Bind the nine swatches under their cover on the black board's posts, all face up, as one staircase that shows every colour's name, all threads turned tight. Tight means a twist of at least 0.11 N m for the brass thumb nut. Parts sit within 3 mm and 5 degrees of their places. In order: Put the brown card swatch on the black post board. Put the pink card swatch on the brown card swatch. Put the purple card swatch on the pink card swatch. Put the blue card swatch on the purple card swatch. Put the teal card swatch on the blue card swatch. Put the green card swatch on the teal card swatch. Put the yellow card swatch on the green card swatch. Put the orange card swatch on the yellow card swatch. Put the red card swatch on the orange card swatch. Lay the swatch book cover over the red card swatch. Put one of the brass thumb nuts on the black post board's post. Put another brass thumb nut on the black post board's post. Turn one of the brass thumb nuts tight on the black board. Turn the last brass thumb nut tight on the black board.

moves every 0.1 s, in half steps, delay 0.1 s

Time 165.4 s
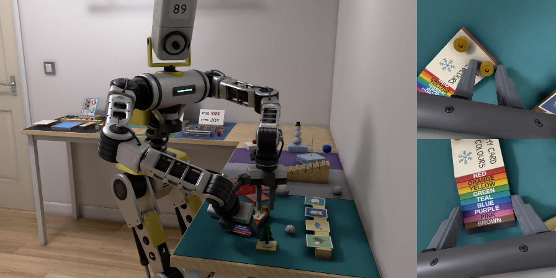C513 R524621502533575558587500451070e442557493 L543616524499600500595501530027e552544594

L500500500500378500500e501496497
L500500500500378500500
L500498500500378500500
L500498500500378500500e500496500
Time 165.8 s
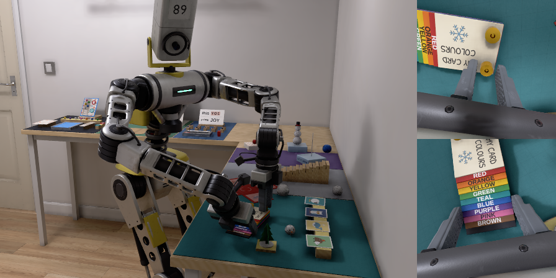C513 R524621502533575558587500451070e441557493 L543616524500600500536500593027e552544594

L500500500500378500500
L500500500500378500500
L500502500500394500481e499496498
L500500500500478500500
